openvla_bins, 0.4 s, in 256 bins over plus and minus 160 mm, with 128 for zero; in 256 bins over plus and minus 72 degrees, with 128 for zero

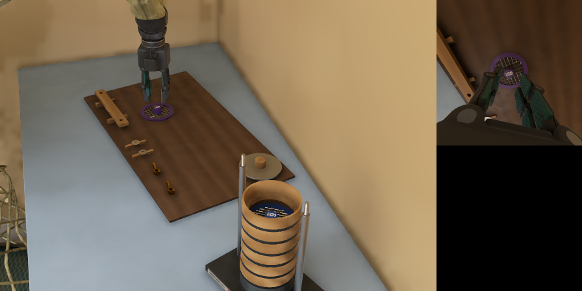R -177 -151 1694, -1 82 58, 99 8 -11, 37. Base. Camera 942, 0 -81 -58

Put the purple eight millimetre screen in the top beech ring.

128 128 132 128 128 128 83 128 128 128
